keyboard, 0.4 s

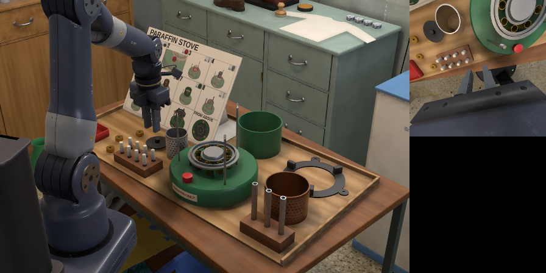R -156 761 1347, 1 100 0, 72 -1 -69, 24. Base. Camera 946, -1 51 86, 100 2 0

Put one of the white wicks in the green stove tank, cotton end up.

> a10 f54 w45 z3
